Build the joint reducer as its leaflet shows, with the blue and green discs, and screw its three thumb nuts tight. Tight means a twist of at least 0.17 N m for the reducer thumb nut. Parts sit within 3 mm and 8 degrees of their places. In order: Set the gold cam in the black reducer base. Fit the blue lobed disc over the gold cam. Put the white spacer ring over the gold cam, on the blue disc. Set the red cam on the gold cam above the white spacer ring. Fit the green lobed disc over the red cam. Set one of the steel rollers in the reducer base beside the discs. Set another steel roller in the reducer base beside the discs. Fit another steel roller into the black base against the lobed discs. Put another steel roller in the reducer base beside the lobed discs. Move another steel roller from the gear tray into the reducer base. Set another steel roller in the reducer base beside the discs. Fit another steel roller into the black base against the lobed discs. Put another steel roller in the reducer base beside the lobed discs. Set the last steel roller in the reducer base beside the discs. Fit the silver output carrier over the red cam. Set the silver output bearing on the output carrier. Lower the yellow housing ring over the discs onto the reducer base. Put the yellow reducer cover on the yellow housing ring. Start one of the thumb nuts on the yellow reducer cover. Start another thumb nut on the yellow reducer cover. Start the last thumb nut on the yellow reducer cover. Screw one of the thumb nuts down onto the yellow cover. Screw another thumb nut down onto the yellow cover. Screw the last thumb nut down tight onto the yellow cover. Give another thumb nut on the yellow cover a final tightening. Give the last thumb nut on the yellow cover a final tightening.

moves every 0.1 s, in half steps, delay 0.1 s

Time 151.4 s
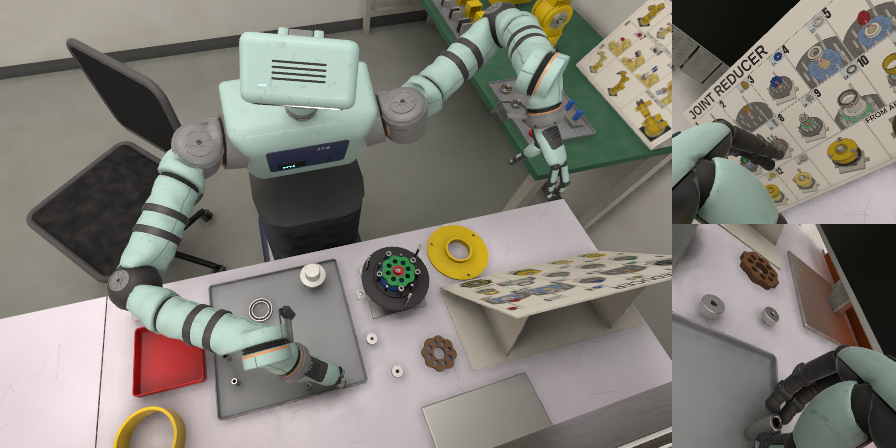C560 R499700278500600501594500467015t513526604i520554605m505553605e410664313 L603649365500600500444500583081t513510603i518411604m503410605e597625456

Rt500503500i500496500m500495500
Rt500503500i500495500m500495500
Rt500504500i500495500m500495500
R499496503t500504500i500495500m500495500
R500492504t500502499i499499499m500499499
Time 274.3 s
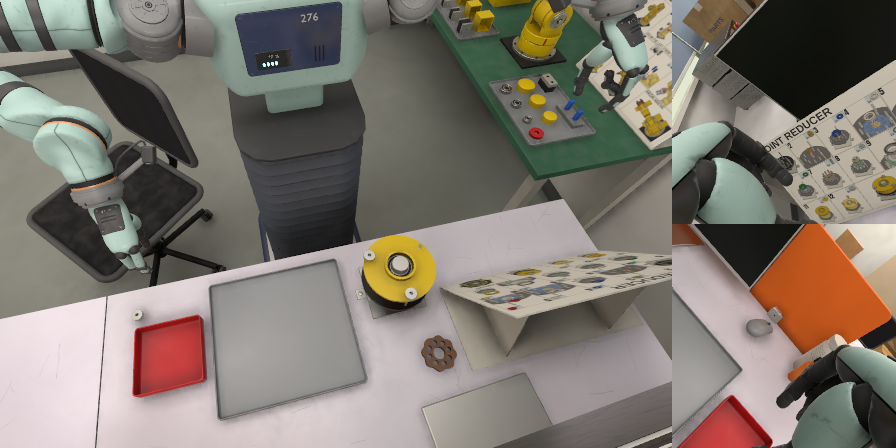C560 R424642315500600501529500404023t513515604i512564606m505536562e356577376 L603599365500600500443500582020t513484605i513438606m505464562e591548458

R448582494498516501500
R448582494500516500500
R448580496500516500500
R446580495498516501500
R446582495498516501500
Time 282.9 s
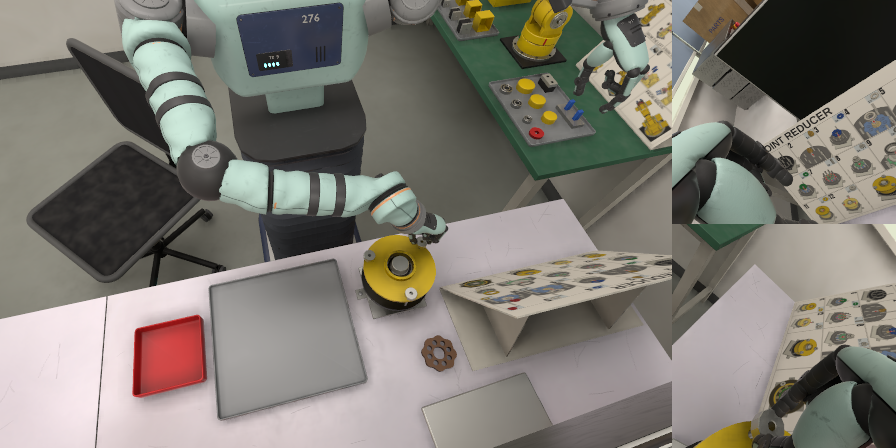C560 R549672341500600500600500502010t513523604i513553605m506538552e455612339 L603599365500600500443500582020t513484605i513438606m505464562e591548458

hold
hold
hold
R496500502t500517495i503481493
R496502502500506500500t500516495i503483494e504494500
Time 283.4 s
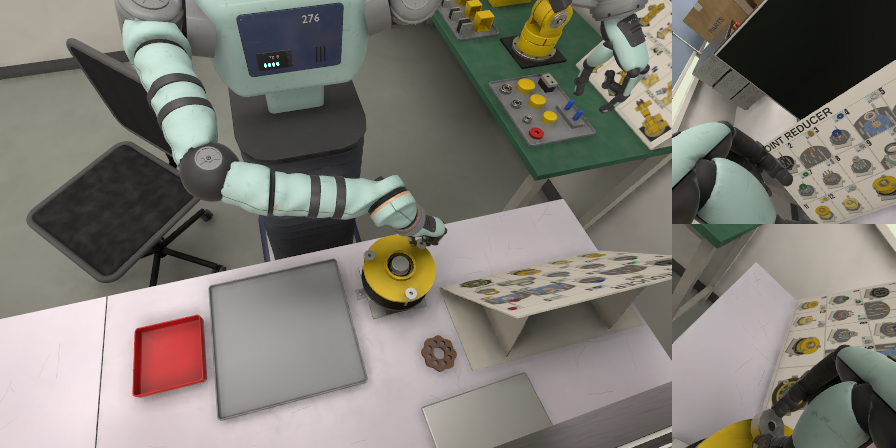C560 R550674340500600500600500502010t513523604i513553605m506538552e455613340 L603599365500600500443500582020t513484605i513438606m505464562e591548458

R496500502500538500500t500515495i503484494e506486499
R494500502500574500500t500514496i503485495
R495500504500590500500
R496498502499596498500t502512497
R496498502497598499500
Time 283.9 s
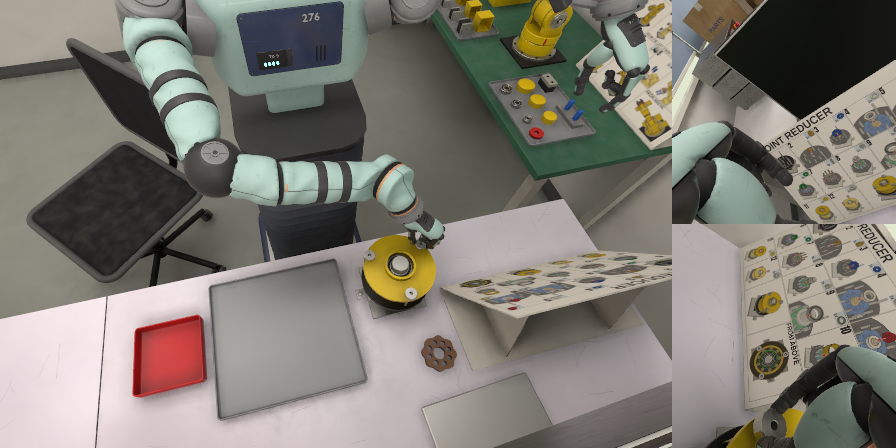C560 R549675341500600501586501449009t510524604i514554606m506538552e457612340 L603599365500600500443500582020t513484605i513438606m505464562e591547458

R495498504497598499500t504512497e558508539
R495498504498596501500i501485495e571488544
R495498504498592501500
R495498504498560501500
R496498506498522501500
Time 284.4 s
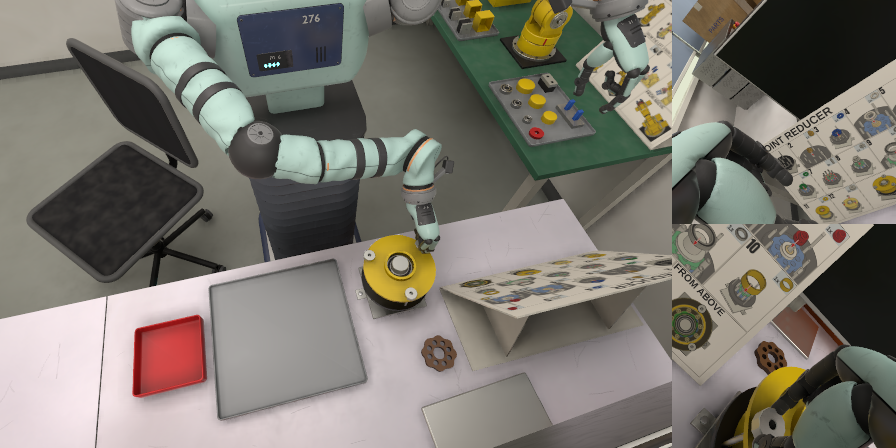C560 R549675340500600500517500401010t513524604i513554606m506538552e472612350 L604599365500600500443500582020t513484605i513438606m505464562e591548458

hold
R495498504
R495498504t501509498i502487497 Li500499500
Rt500504499i501495499
Rt499500500i500501500
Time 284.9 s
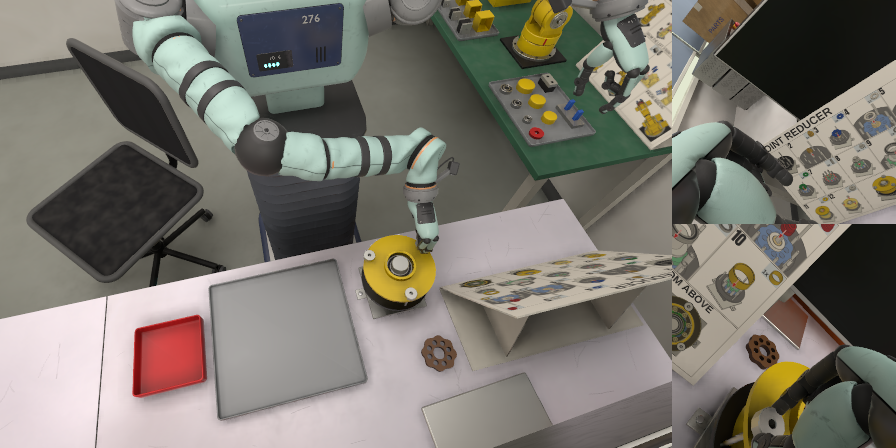C560 R549675340500600499512499401010t514524604i513555606m506538552e474613352 L603599365500600500443500582021t513484605i513438606m505464562e591548458

Rt499498500
Ri500501499
Rt500497500i500501500 Le513512499
Rt500495500i500505499m500500501 Le523522499
Rt500495500i500506499m500499505 L496496502e525526498
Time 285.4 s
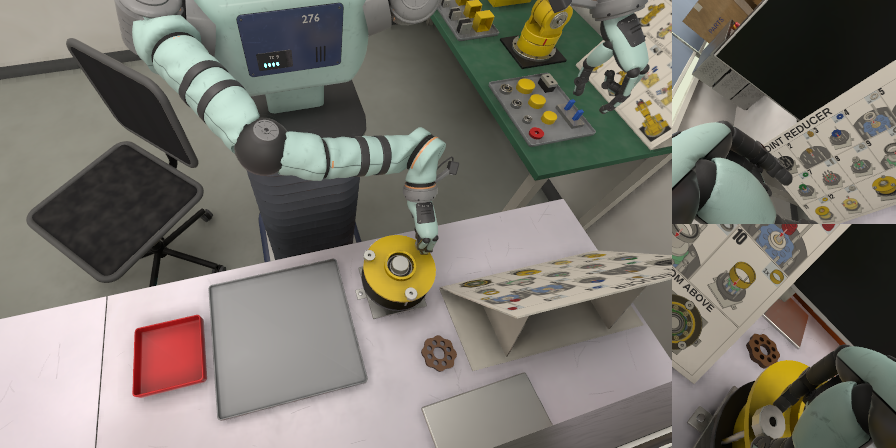C560 R549675341500600500512500401014t513521604i513558606m506538552e474613352 L603599365500600500443500582021t513484605i513437606m505464562e592549458

L488496498e518518492
Ri500502500m500500505 L477502492502502499500
Ri500499501m500500505 L461528484502504499500
R496490500m500500505 L445560478500504500500
R489470500e494472485 L440576476498504501500
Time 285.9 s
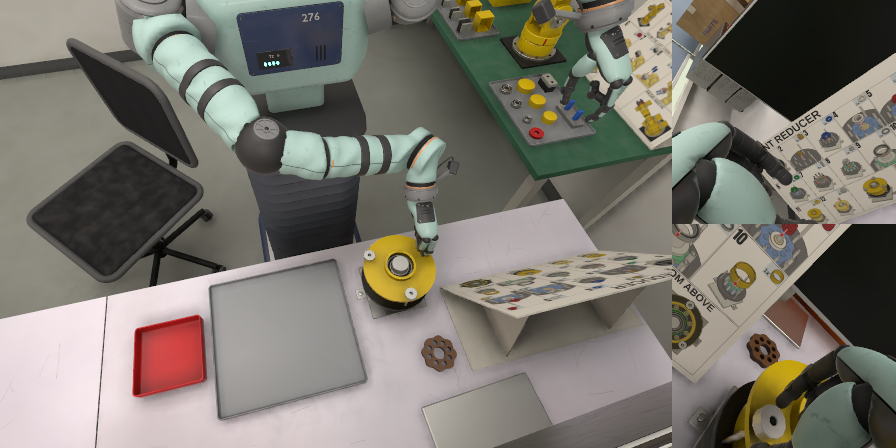C560 R549675341500600500512500401020t513517604i513563605m506537560e474613352 L597604362500600501444499583021t513484605i513437606m505464562e597553455

R476452499500498500500e479456470 L440580476500506500500
R441456495500492500500e448462450 L440580477e582668422
R409466491500488500500 L442578477498502501500e556666418
R393472489503486501500 L436578473497504499500
R389472489503486501500 L432576472499506498500
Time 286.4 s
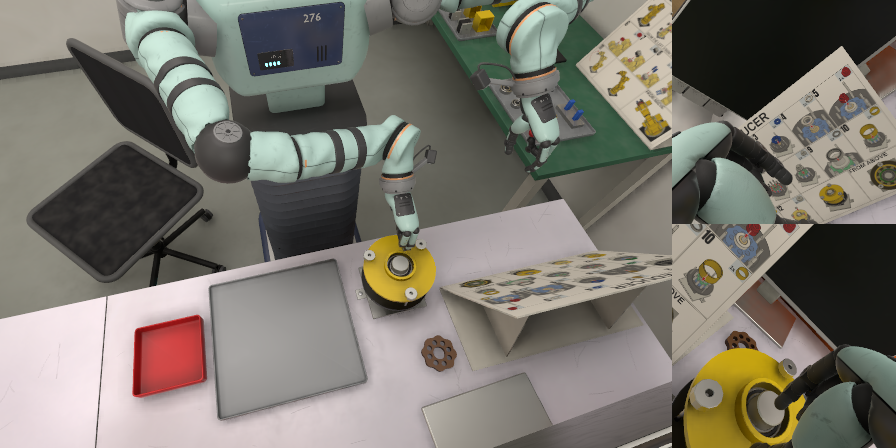C560 R535665339501600499519499402020t513517604i513562606m506537562e462604341 L582627355499600500447499585021t513484605i513437606m505464562e613584437

R389472490501486502500 L433576474499506498500
R391474490502486504500 L438578476500506500500
R393474489502486504500 L440578477
R394474491501486502500 L442578477500504500500
R391474490501486502500 L440578477
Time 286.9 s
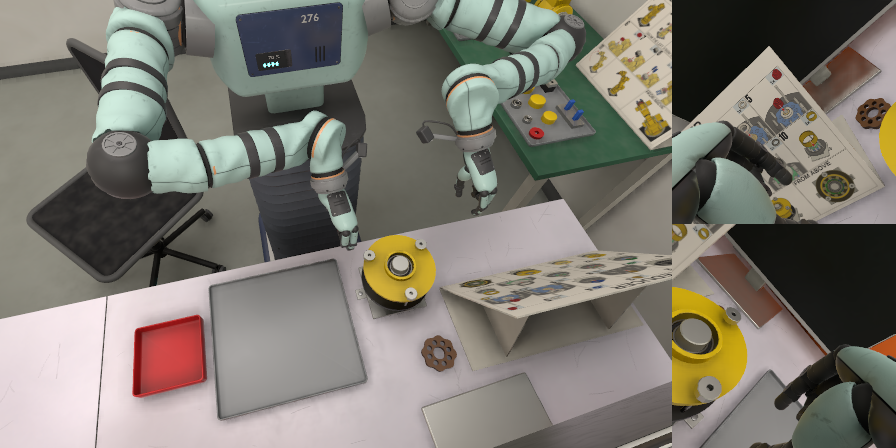C560 R505658336501600500533499405020t513517604i513562606m506537562e433598331 L565649347500600501451499587021t513484605i513437606m505464562e611610418

R391476490502488504500 L439578478497504499500
R391474490501488502500 L440574477498506501500
R391474490501486502500 L450568480500506500500
R393474489501486502500 L467556488
R393474489501486502500 L485540495
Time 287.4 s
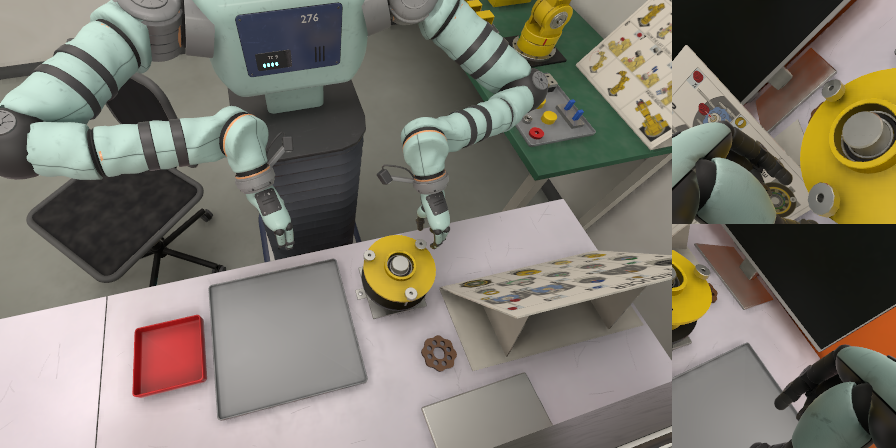C560 R476652332501600500545500411020t513517604i513562606m506537562e398592335 L550670341500600501455500589021t513484605i513437606m505464562e600630407

R396474490501486502500 L496520502
R403478491501486502500
R428492494500490500500 L501498502
R457504496500494500500
R480506498
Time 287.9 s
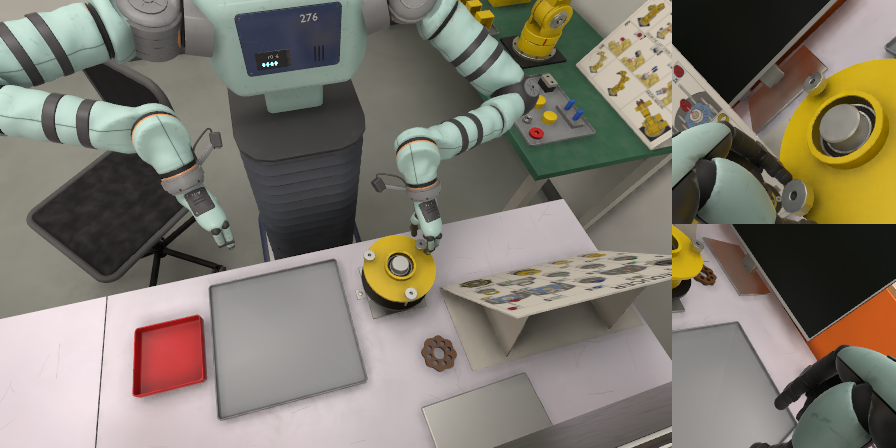C560 R452648330501600500555499416020t513517604i513562606m506537562e368584355 L549674341500600500455500589021t513484605i513437606m505464562e598634407

hold
hold
R502496504
hold
hold
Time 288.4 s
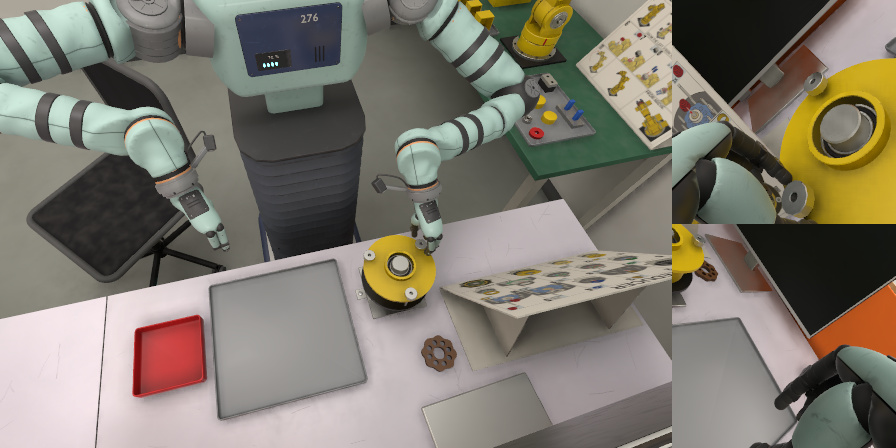C560 R451649329500600500555500417020t513517604i513562606m506537562e366584358 L549674341500600500455500589021t513484605i513437606m505464562e598634407

R502498504 L501498502
R503498503 L503498503
hold
hold
hold
L498496501
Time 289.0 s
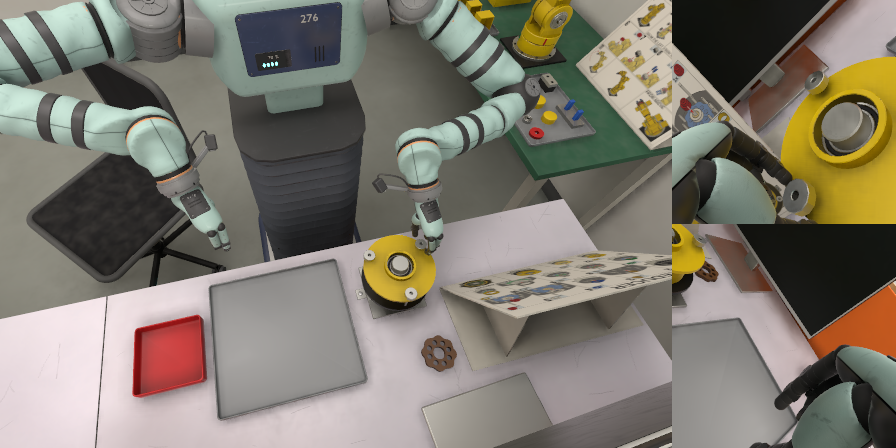C560 R451649329500600500555500417020t513517604i513562606m506537562e366584357 L549674341500600500455500589021t513484605i513437606m505464562e598634407

L496496500
hold
L498498501
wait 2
Lt500497500i500504500
Lt500495500i500506500
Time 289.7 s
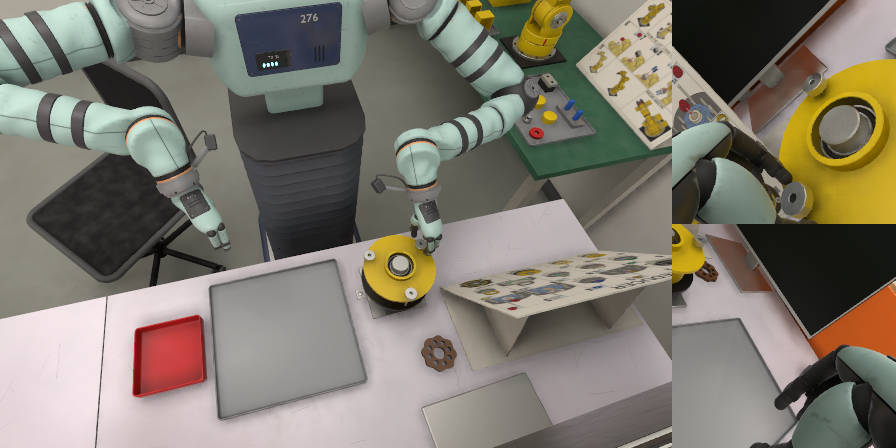C560 R451649329500600500555500417020t513517604i513562606m506537562e366584357 L549674340500600500455500589021t513484605i513437606m505464562e598634407

L501496502500502500500t500495500i500506500
Lt500495500i500506500
L501498502498502501500t500496500i500501500
L499498503498504501500t500496500
L499498503500506500500t500496500i500500499
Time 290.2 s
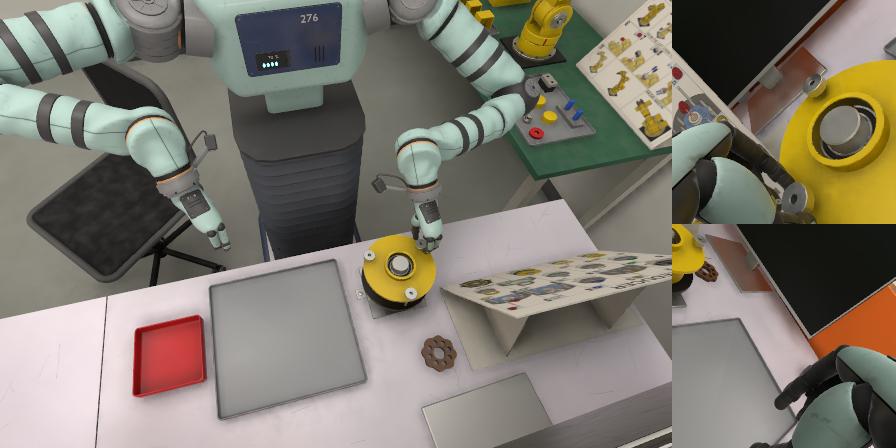C560 R451649329500600500555500417020t513517604i513562606m506537562e366584357 L549674340500600500456500590012t513477605i513442606m505464562e598634407

L501498502500516500500t500496500
L501498502500550500500t500498499i500505499
L499498503500584500500t500493498i501510498m500500499
L502498504500600500500t501489496i502515496m500500497
L502498504501602502500t500487496i502515496
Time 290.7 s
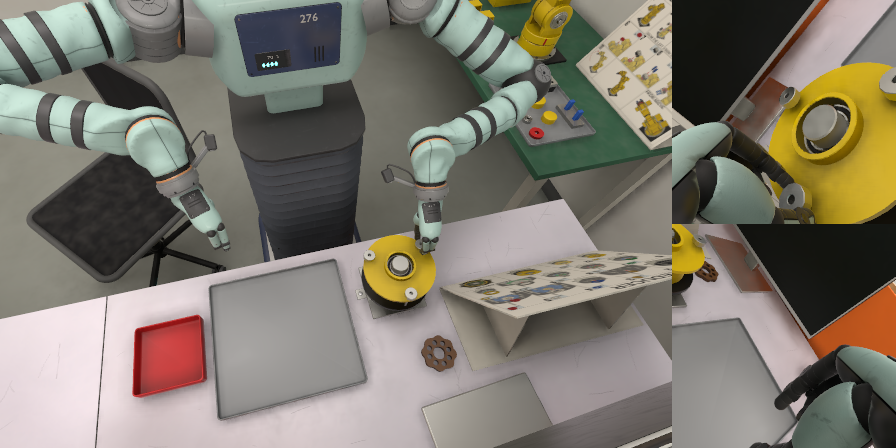C560 R451649329500600500555500417020t513517604i513562606m506537562e366584357 L549675340501600500492500600009t513475604i512443605m505464562e604627412

L501496502501602502500m500500497
L501496502501602502500m500500497
L501496502499602503500e501472476
L500496500499602503500t501488496m500500497
L499496498501602502500
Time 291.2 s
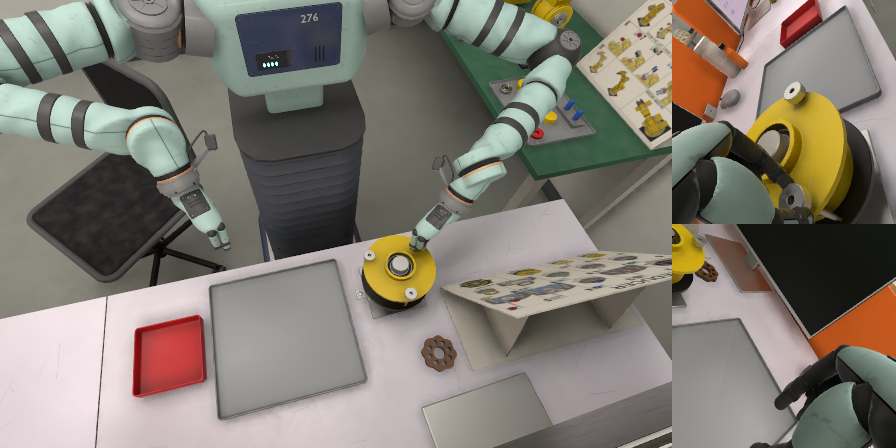C560 R451649329500600500555500417020t513517604i513562606m506537562e366584357 L549675341501600500578499563008t513474604i512444605m506463558e609612411

L498496501501602502500
L496496502501604502500m500500498
L496496502501604502500
L496496502502604499500
L496496502502604499500m500499498
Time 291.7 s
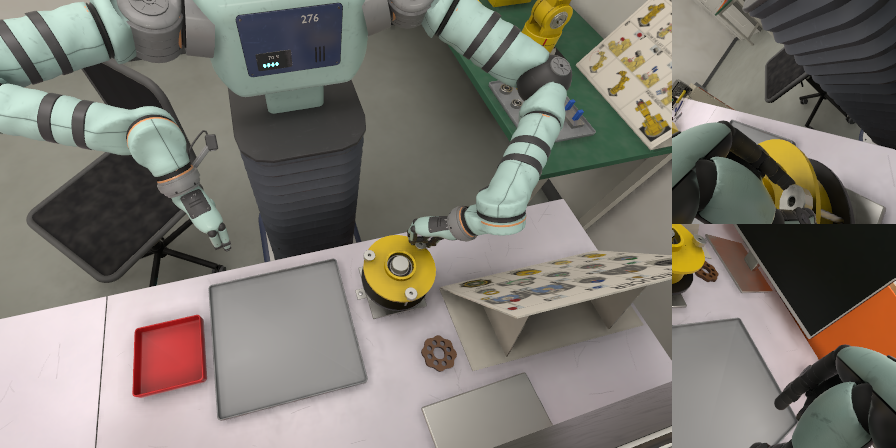C560 R451649329500600500555500417020t513517604i513562606m506537562e366584357 L549675340499600499596500472009t513475604i513445605m506463554e601616396

L496496502500604500500
L496496502499602498500
L495496504501602497500
L497496503501596497500
L496496502500560500500t498486496i502510497
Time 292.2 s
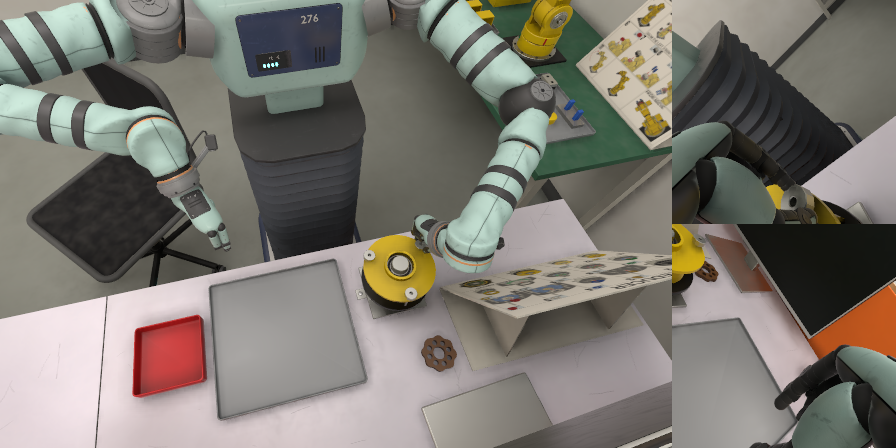C560 R451649329500600500555500417020t513517604i513562606m506537562e366584357 L549675340499600500531500405010t514476604i513446605m506462553e587615379

L497496503500522500500
L497496503
hold
Lt498489497i501508498
Lt499496499i500503499
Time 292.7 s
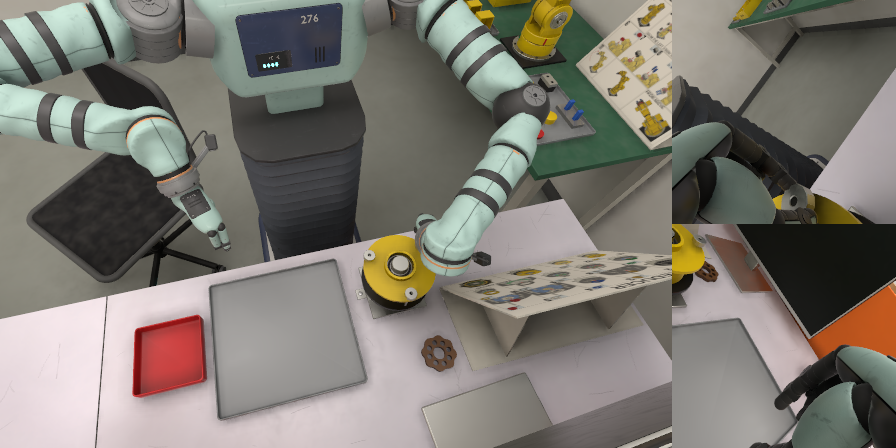C560 R451649329500600500555500417020t513517604i513562606m506537562e366584357 L549675340499600500505500400010t514476604i513446605m506462553e584614376

Lt500501500i500499500
Lt500501500i500499500
L497496503499498498500t500502500i500498500
L499496503499492498500t500502500i500498500
L501498502500482500500t499503500i500497500
L502498504500450500500
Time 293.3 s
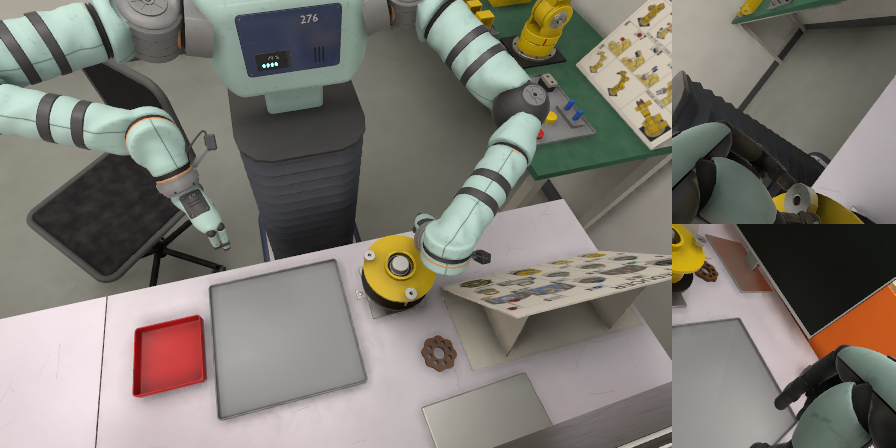C560 R451649329500600500555500417020t513517604i513562606m506537562e366584357 L549674340500600500510500400014t515480605i513443605m506462553e584614376

L502498504500416500500m500501503
L501498502501400502500i500499500m500500505
L501496502499398503500t499500500i500499500m500500505
L502496504498398501500m500500505
L502498504500396500500t499500500m500500505
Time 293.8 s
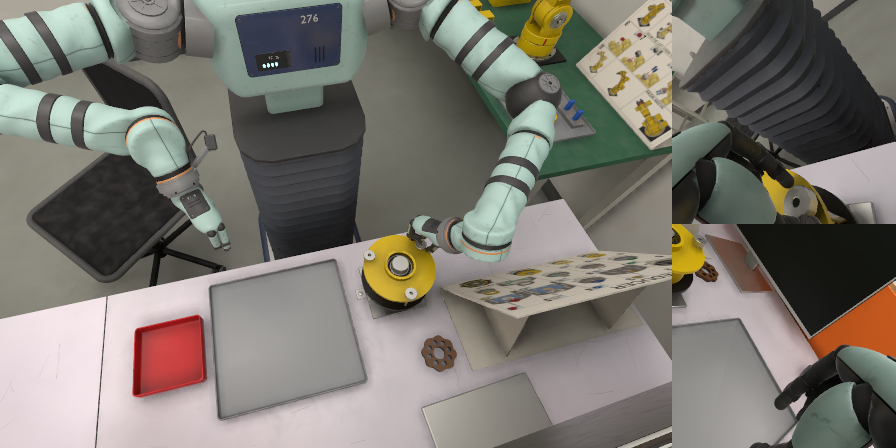C560 R451649329500600500555500417020t513517604i513562606m506537562e366584357 L549675340500600500579500439017t514482605i513441605m506463557e594616386

L501498502501396502500m500501504
L501498502499398503500
L501498502498398501500
L499496503498396501500
L500498504498396501500
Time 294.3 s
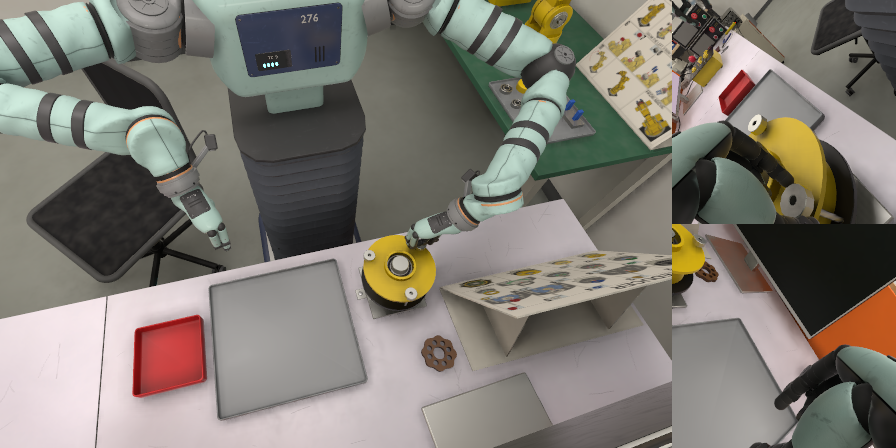C560 R451649330500600500555500417020t513517604i513562606m506537562e366584357 L549675340501600501595499532017t513482605i513440605m506464562e606616405

L498498505498398501500
L495496504498398501500
L496496502498398501500
L497496499497396499500
L500496500497394499500
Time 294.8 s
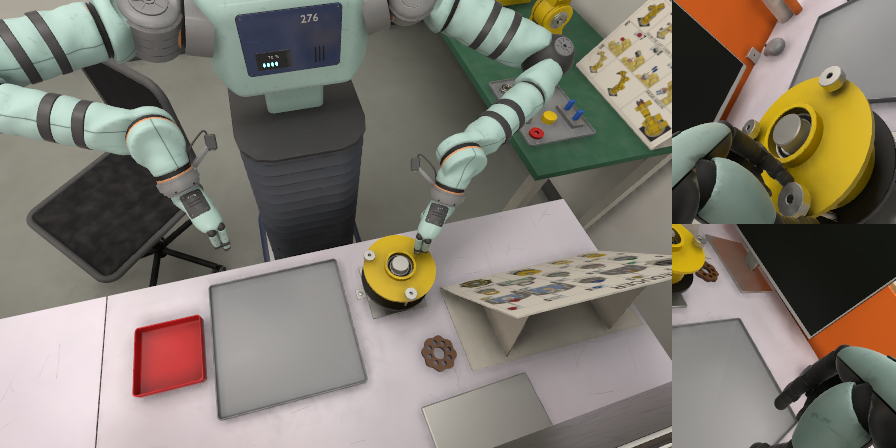C560 R451649330500600500555500417020t513517604i513562606m506537562e366584357 L549675341500600502527498596017t513482605i513440605m506464562e608616414

L500496500497396499500
L498496501497396497500
L499496503498396496500
L499496503500404496500
L498496501500440496500
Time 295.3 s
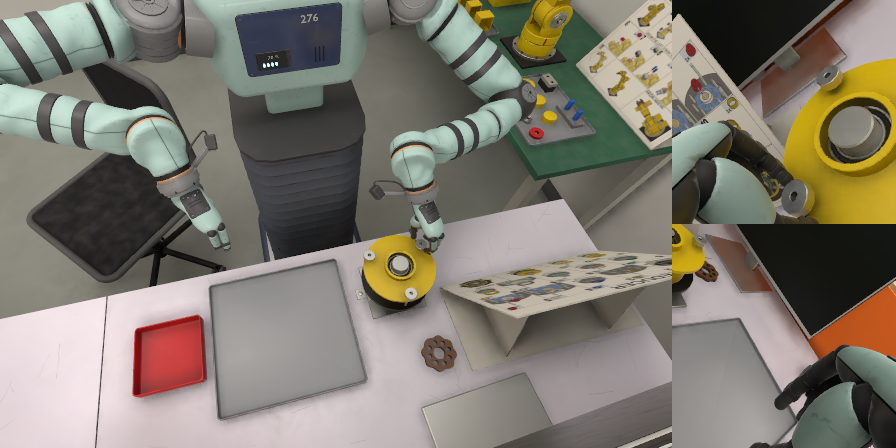C560 R451649329500600500555500417020t513517604i513562606m506537562e367584357 L549675341499600501435499576017t513482605i513440605m506464562e596635404

L497496499498480496500
hold
hold
Lt500496500i500502500
Lt500494500i500504500
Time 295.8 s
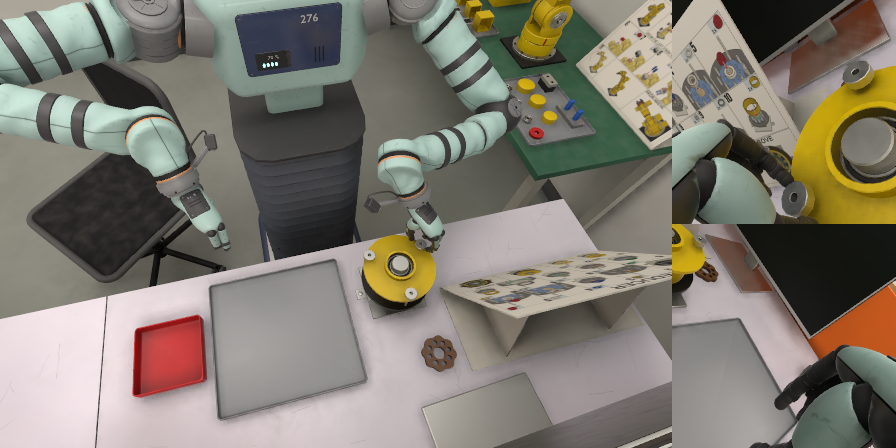C560 R451649330500600500555500417020t513517604i513562606m506537562e366584357 L549675340500600500423500564017t513482605i513440605m506464562e590640400

L501498502500502500500
Lt500495500i500504500
L499496503500506500500t500496500i500499500
L499496503500516500500t500498499i500503499
L501498502500550500500t500494498i501508498m500500499
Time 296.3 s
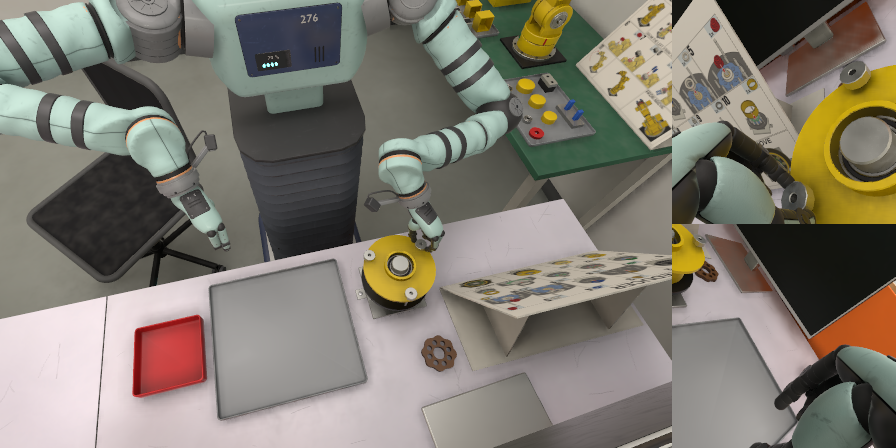C560 R451649329500600500555500417020t513517604i513562606m506537562e366584357 L549675340500600500426500567010t513475605i513442606m506464562e590640400

L501498502500584500500t501489496i502514496m500500497e564442543
L502496504501600502500t500488496i502514496
L502496504499604503500m500500497
L499496503499606503500m500500497
L499498503501606502500
